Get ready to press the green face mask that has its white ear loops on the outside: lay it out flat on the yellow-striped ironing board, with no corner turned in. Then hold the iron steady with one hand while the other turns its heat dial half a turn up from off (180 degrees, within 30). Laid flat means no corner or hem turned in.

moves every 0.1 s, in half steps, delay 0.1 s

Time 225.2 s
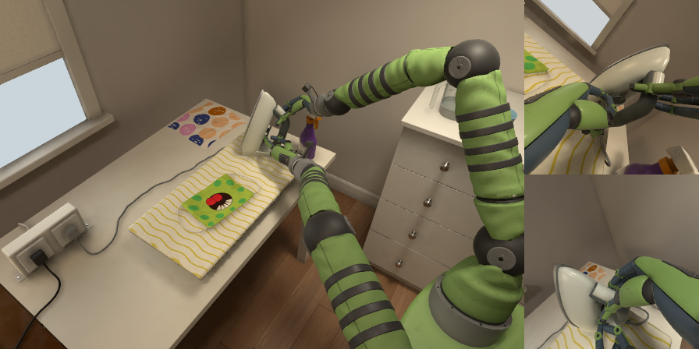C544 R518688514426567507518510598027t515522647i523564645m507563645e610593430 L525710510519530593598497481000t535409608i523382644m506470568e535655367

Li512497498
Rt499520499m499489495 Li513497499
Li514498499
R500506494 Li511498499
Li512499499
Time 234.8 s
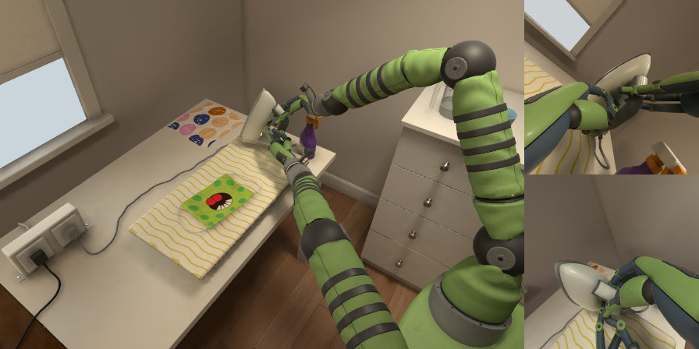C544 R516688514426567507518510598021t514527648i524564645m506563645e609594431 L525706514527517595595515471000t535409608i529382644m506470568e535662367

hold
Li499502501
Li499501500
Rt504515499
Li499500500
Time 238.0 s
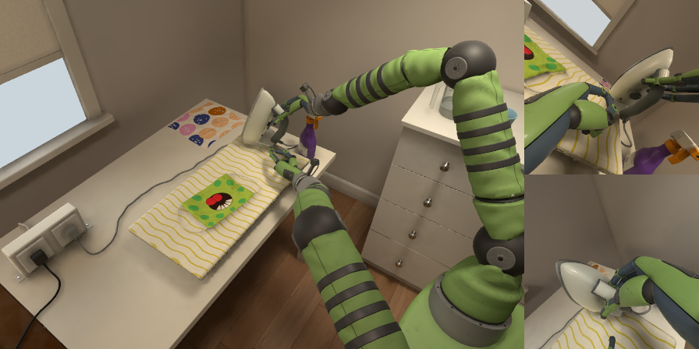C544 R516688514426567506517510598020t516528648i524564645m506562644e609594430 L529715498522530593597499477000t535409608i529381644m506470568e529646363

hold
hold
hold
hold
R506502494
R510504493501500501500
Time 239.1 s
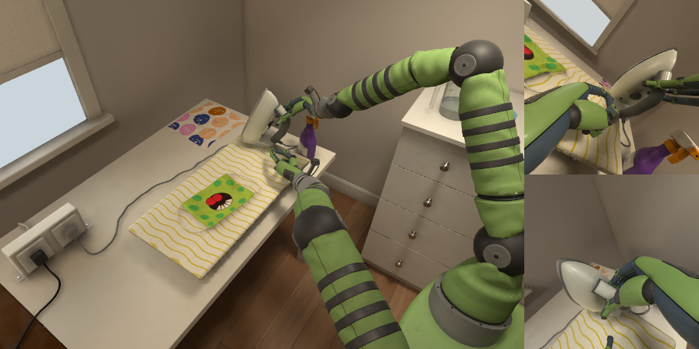C544 R518689514424564506515508599021t515527648i524564645m506562645e615595434 L529715498522530593597499477000t535409608i529381644m506470568e529646363

R511502503500478503500
R511502506500476500500
R513502507500474500500
R510502507500472500500
R511502509500472500500
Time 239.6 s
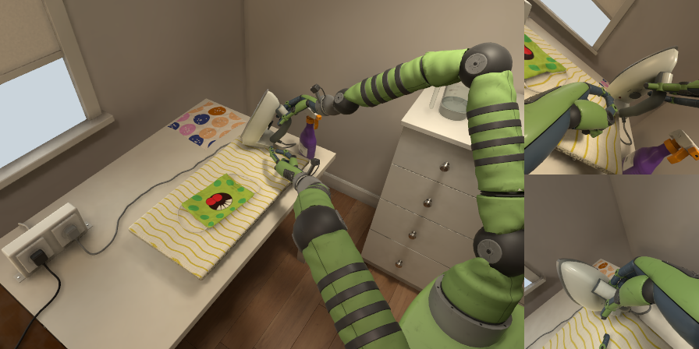C544 R519689514423563494499507600021t515527648i524564645m506562645e625600441 L529715498522529593597499477000t535409608i529381644m506470568e529646363

R511502509500472500500
R511502509500472500500
R510500510500472500500
R510500510497474500500
R510500510499476499500
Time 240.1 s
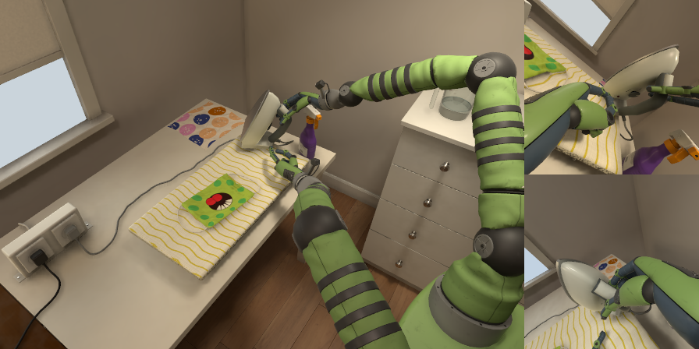C544 R520689516425563480480507598021t515527648i524564645m506562645e636609449 L529715498522530593597499477000t535409608i529381644m506470568e529646363

R506500509499480499500
R500498506500482494500
R494498503499488493500
R492496500500494492500
R494498497
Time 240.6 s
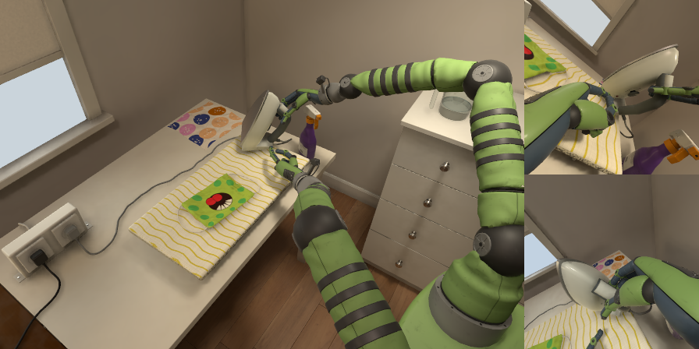C544 R520688517430565470468509594021t515527648i524564645m506562645e639616454 L529715498522530593597499477000t535409608i529381644m506470568e529646363

R500498497500500494500
R503500497 L500498497
hold
hold
hold
R504496499
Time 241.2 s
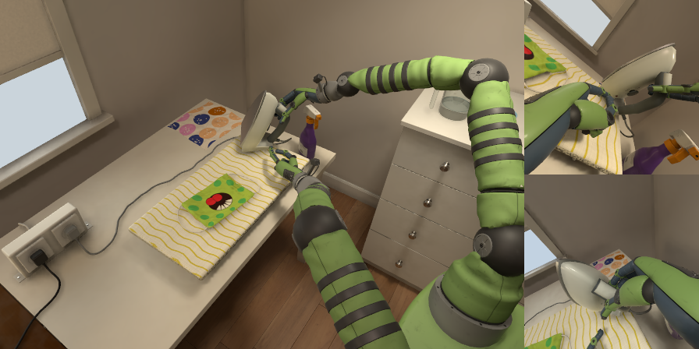C544 R519688517432567470468510594021t515527648i524564645m506562645e636615453 L529715498522529593597499477000t535409608i529381644m506470568e529646363

R504494499
R504490496497504500500
R504488493496506499500
R503488492493510499500
R501488490493514499500
R500488489490516499500t501516499i497480493m500494497 L500496497
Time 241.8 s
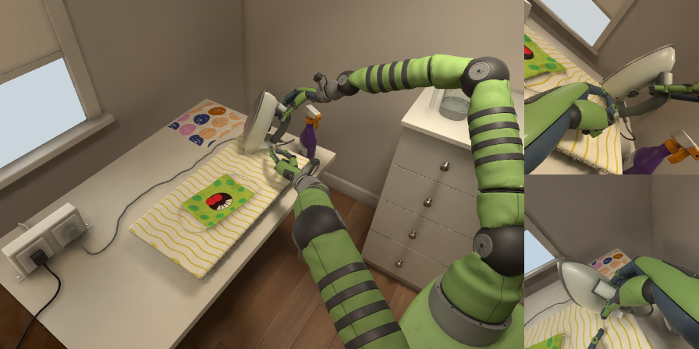C544 R520688516431566470471512595021t516527648i523565645m506561645e635613452 L529715498522530593597499477000t535409608i529381644m506470568e529646363

R499490487490518499500
R501492487490518499500
R500494489490518499500
R500494489490518499500
R500494489490516499500
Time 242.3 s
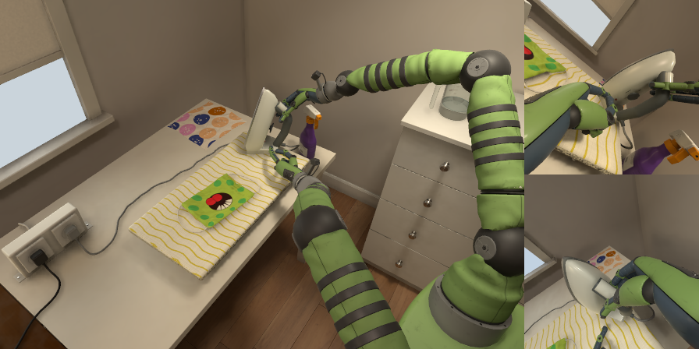C544 R520687515429565474483520596020t517528648i522565645m506561645e630606447 L529715498522529593597499477000t535409608i529381644m506470568e529646363

R500494489492514500500t499515498m500495498
R499496490493512499500
R500498492
R499502493
R500508494
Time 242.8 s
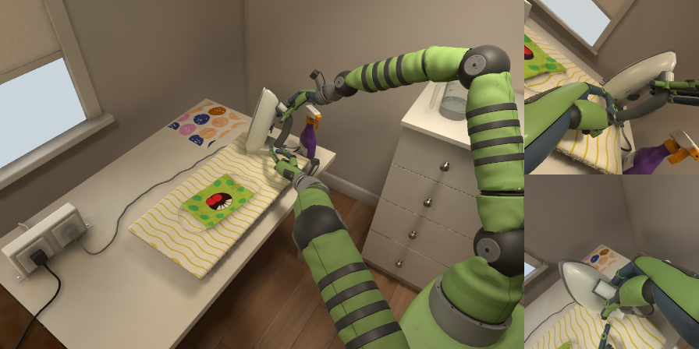C544 R520686514427564477493527596021t515527647i522565645m506561645e625602443 L529715498522529593597499477000t535409608i529381644m506470568e529646363

R499510496
hold
hold
hold
hold
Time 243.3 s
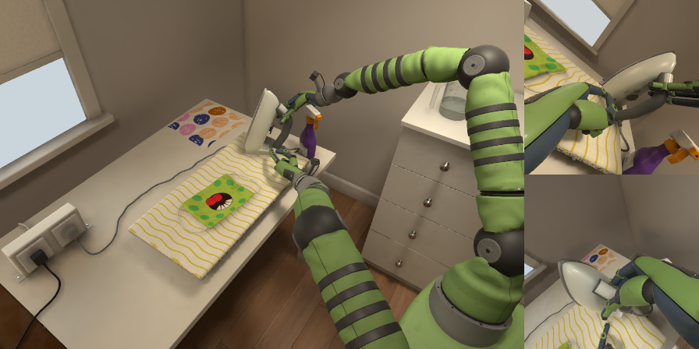C544 R520688514427564477493526596021t514526647i522564645m506561645e625602443 L529715498522529593597499477000t535409608i529381644m506470568e529646363

L498500518506498500500
R500502494 L497502540510496499500
L495506558514496497500
L494504565516496496500
R501504493 L493498561514496497500
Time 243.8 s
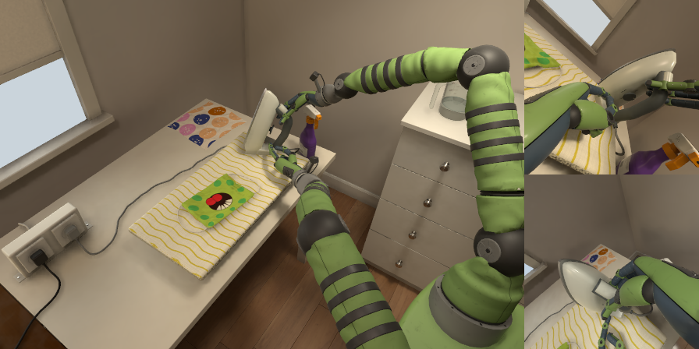C544 R520688514427564477493526596021t514527647i522564645m506561645e625602443 L528715504521525595598500478000t535409608i529381644m506470568e532652365

R501506493 L493492555
R501508493 L493484538
R501510493 L494480523
L496476510
L500476503
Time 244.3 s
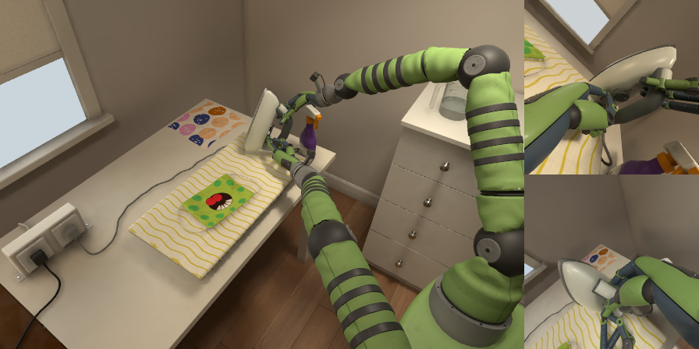C544 R520688514427564478493526596021t515527647i523565645m506561645e626602443 L527713514520520596598500480000t535409608i529382644m506470568e539665369

L501476499
L501478493i502497499
L500480489503500500500i504497499
L499480484
L499480484i505498498
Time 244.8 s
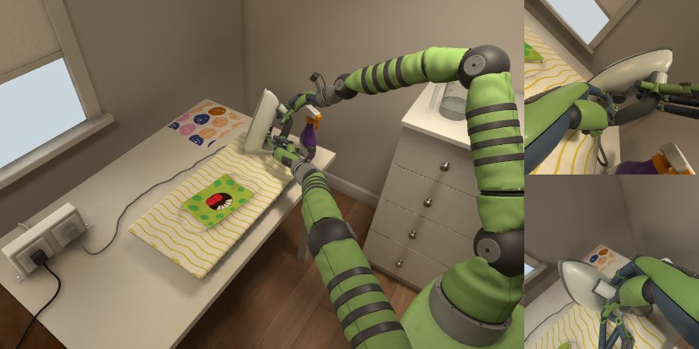C544 R520688514427564478493526596021t515527647i523564645m506561645e626602443 L527711513520520596598498480000t535409608i525382644m506470568e538662368

L499482487i506498498
L501484490i507497498
L501482493i507498499
L503482494i508497499
L503484494i508499500
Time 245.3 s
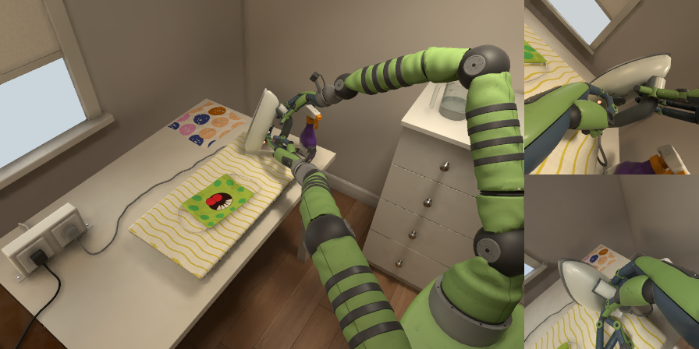C544 R520688514427564478493526596021t515527647i523564645m506561645e626602443 L527709512520519596598497480000t535409608i524381643m506470568e536659368

R500506494 L500492492i509499500
R503504494 L500502489i510500500
R503498494 L500512483i511500500
R503494494 L503520477i511501500
R504490496 L504528484i510501500
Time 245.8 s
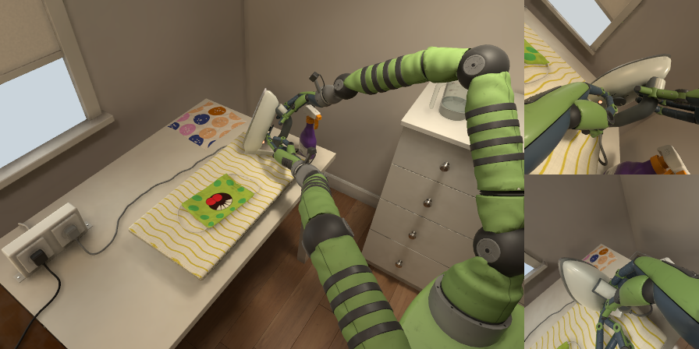C544 R520688513427564477493526596021t515527647i523565645m506561645e625602443 L527710510520519596598497480000t535409608i530380643m506470568e535658367

R503490497 L506534497i507501500
L507534510i505502500
R500494497 L507524518i495501500
R500500497 L504512516i492500500
R500504497 L503504511i492499500
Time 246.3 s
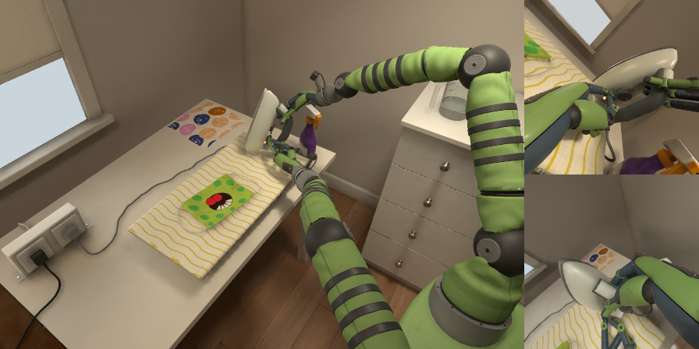C544 R520687513427564477493527596021t514527647i522565645m506561645e626602442 L528715511520519596598499480000t535409608i536382643m506470568e537662368

hold
R499504496
Rt501516499i499482493
hold
L500498497
hold
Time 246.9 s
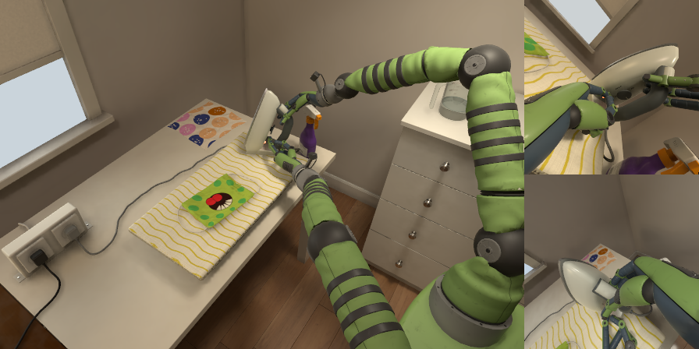C544 R520688513427564477493526596021t514527647i523565645m506561645e626602443 L528716513520519596598499480000t535409608i530381643m506470568e538666369

hold
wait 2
R500500494
hold
L500496497
hold
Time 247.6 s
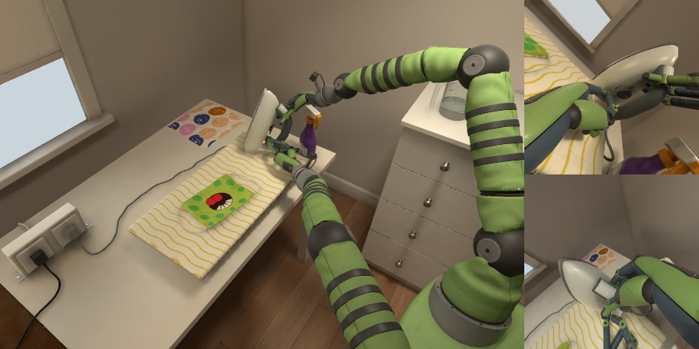C544 R520688513427564477493526596021t515527648i523565645m506561645e625602443 L528716513520519596598499480000t535409608i530381643m506470568e539666369

hold
hold
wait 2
R503502497 L494486500500502500500
R503506497 L489476506500504500500
R501508496 L490468507
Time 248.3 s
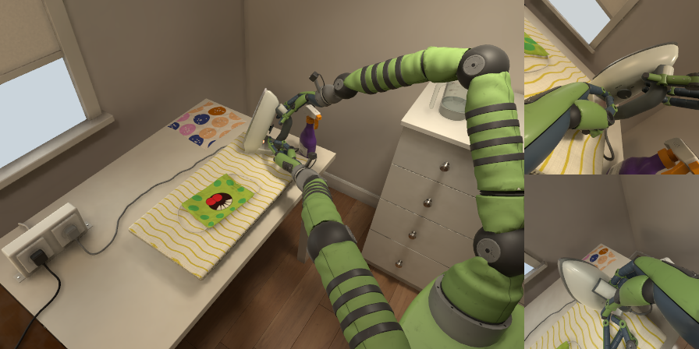C544 R520688513427564477493526596021t515527648i524565645m506562645e625602443 L528716513520519596598499480000t535409608i530381643m506470568e538666369

R503510494 L497470503500504500500
R503510494 L503474497
L504478493
L503480489i502501501
L501480484i504502501
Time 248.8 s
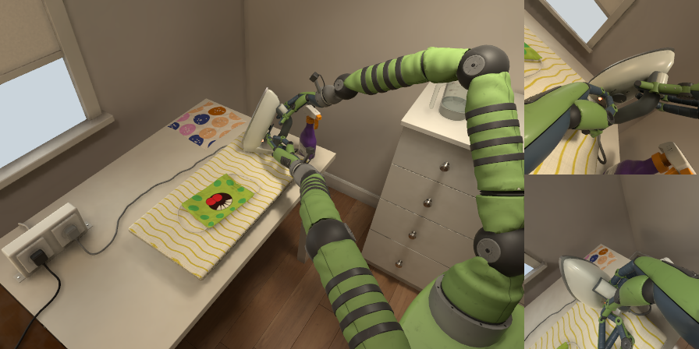C544 R520688514427564478493526596020t515527648i524564644m506561645e625602443 L527711514522519596597499478000t535409608i527380643m506470568e537663368

L500482486
L500484489
L503484492i506500500
L504486493
Rt499515499i498484495 L504488496i505499499
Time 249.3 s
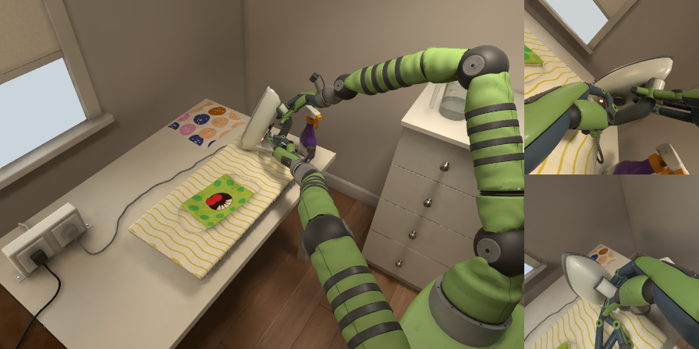C544 R520689513427564477493526596019t516528648i524564644m506561645e625602443 L527709512522519596598498478000t535409608i528382644m506470568e535658367

L504490496
R503502494 L501500493
R503498494 L500510486
R503492494 L499522479i498500500
R501486496 L500524475i497500500
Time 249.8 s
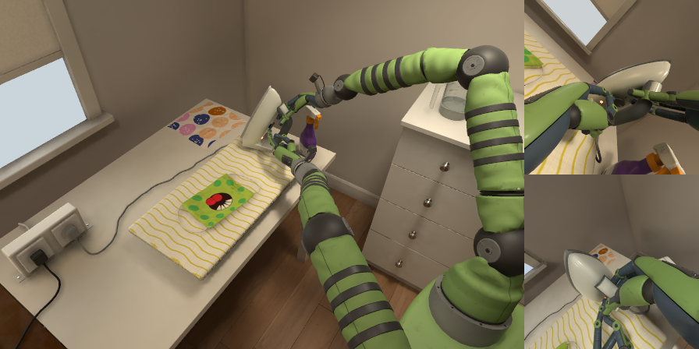C544 R520689513427564477493526596016t515531648i524563644m506561645e625602443 L528708511522519596597499478000t535409608i533381643m506470568e535657367

R501484496 L503530483
R503482497 L504532496
R503486497501500501500 L506530511
R504490499t500513498i498483494 L507522518
R501494499 L504512518
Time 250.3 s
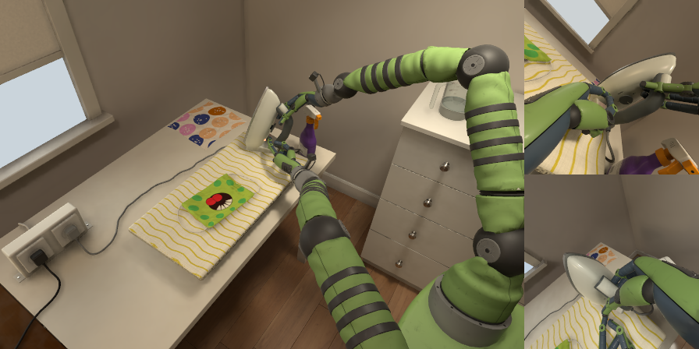C544 R520688513427564476493528596015t515531648i523564644m506559644e625602443 L528714509522519596597499478000t535409608i530381643m506470568e534660367

R501500499 L501504513
L501498507
hold
hold
hold
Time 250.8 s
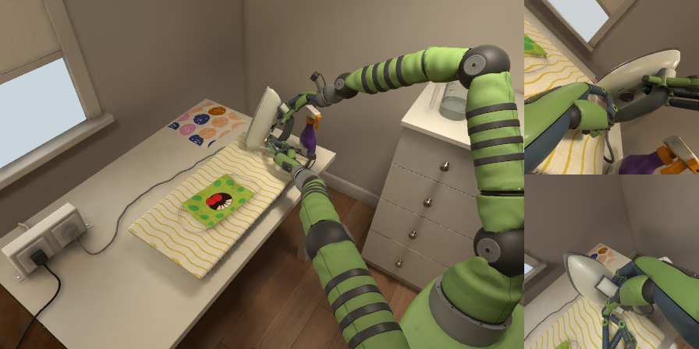C544 R520688513427564477493527596016t515531647i523564644m506559644e626602443 L529716512522519596597499478000t535409608i530381643m506470568e537665368

hold
hold
hold
Ri498483495m500498499 L499498496
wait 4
R503500492503498503500 L503492483
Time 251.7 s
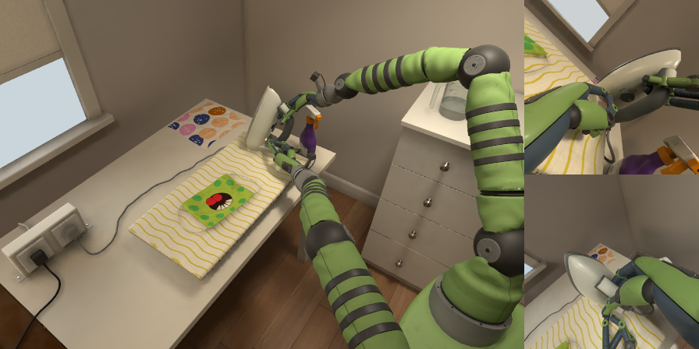C544 R520688513427564477494527596016t514531647i522564644m506559644e626602443 L528716512522519596597499478000t535409608i530381643m506470568e537665368

R509502489503498506500 L506490472501498501500
R513504490504494507500 L507486459
R518504493506488509500 L509484455503496500500
R517504497504482507500 L509480452
R513502501501476504500 L509476455
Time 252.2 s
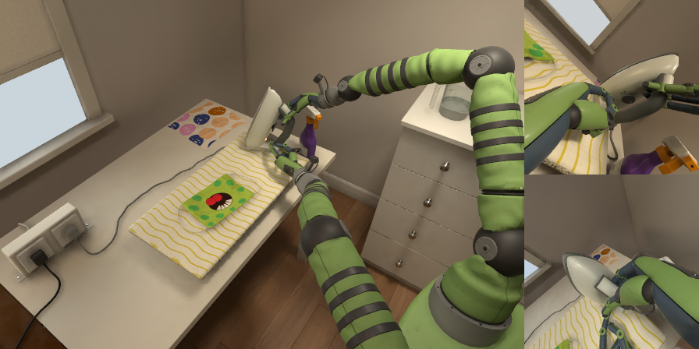C544 R521688513425562476489525596015t515531647i523564644m506559644e630604445 L529714507521518596598500479000t535409608i530381643m506470568e534659367

R508500503501472501500 L509470463501498499500
R507500504501470501500 L509466475
R508500506501470501500 L509464486
R508500506500472500500 L507466493
R504500507500476500500 L507478496
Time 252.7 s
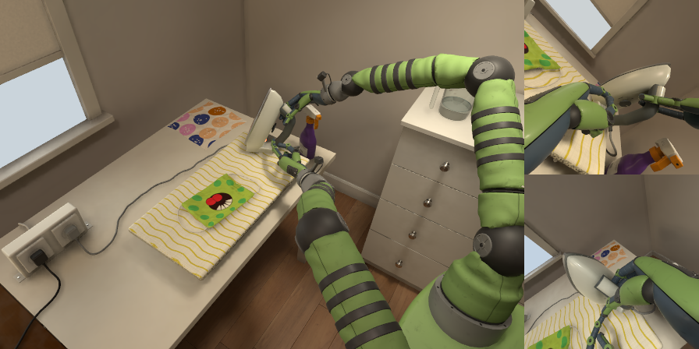C544 R523688513430561463471524593015t515531647i523564644m506559644e637613451 L531708501519518597598500480000t535409608i530381643m506470568e531650365

R499498504500478497500 L503486497
R494498503500486494500
R492496500499492493500m500499500
R494492497500498494500
R497490492500502497500
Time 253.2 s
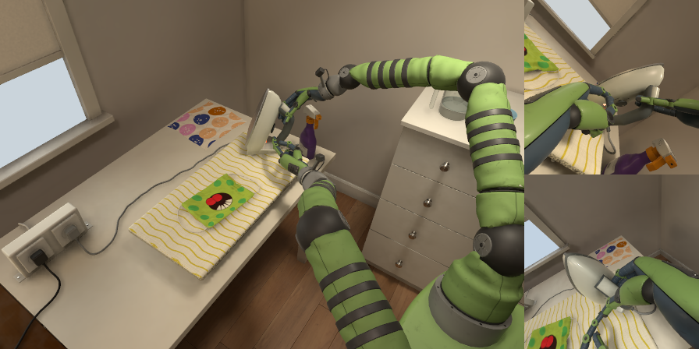C544 R522688514437563455462526589016t515531647i523564644m506559644e636618455 L531707501520518596598499480000t535409608i530381643m506470568e531648364

R500488486501508499500
R497488480500512500500
R494488477501514501500
R494490477501514501500
R496496484
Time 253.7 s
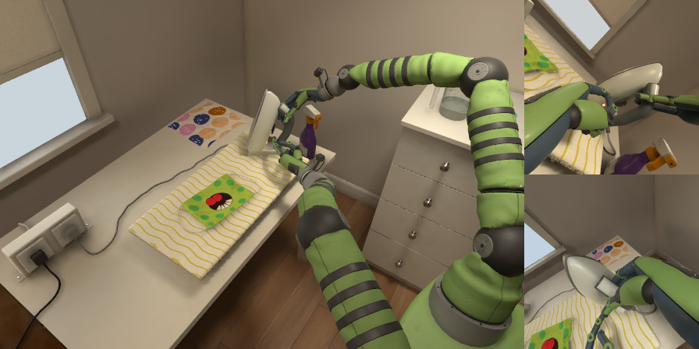C544 R522687512435563459469527591015t514531647i522564644m506559644e635614452 L532707501520518596598500480000t535409608i530381643m506470568e531648364

R497500489
R499504493
R499506496
hold
hold
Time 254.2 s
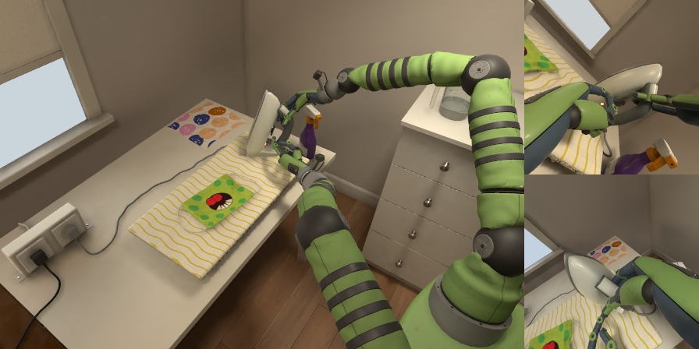C544 R521688511433563461472527592015t514531647i522564644m506559644e634611451 L531707501520518596598499480000t535409608i530381643m506470568e531648364

hold
hold
hold
hold
hold
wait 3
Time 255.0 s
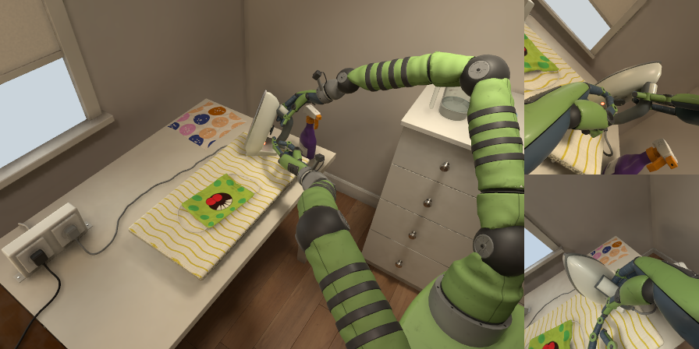C544 R520688511433564461471527592015t515531647i523564644m506559644e634612451 L531707501519518596598499480000t535409608i530381643m506470568e531648364

hold
hold
hold
hold
hold
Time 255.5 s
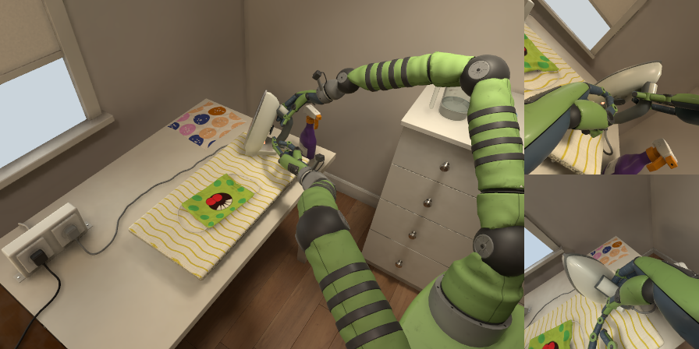C544 R520688511433564461471526592015t515531647i523564644m506559644e634612451 L531707501520518596598499480000t535409608i530381643m506470568e531648364

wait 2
R504498499t501511499i499486496
R506498500t500504500i500495499m500499500
R507498504t500499500i499500500m500501500
R507496507t500499500i499501500
R508496509503506500500t499498500i500500499m500502500
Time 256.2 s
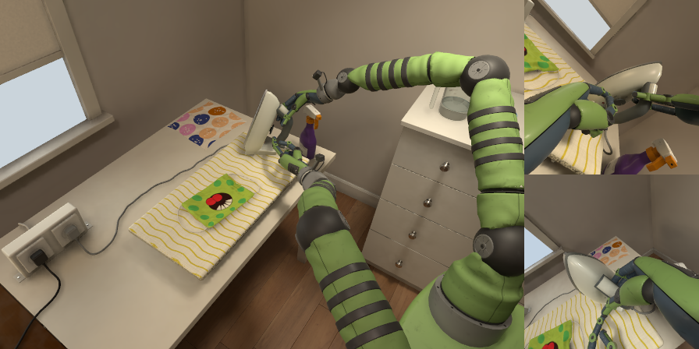C544 R521688511433564461471526592019t515530647i523567645m506560645e634612451 L531707501520518596598499480000t535409608i530381643m506470568e531648364

R507494507506510500500t499498500i500500499m500503499
R507494504508520500500t499493500i500503499m500505499
R506494503513526499500t500483499i500508499m500511499
R504496499516532499500t501475498i500514499m500514499
R501496496516534499500t501482498i500511500m500514499
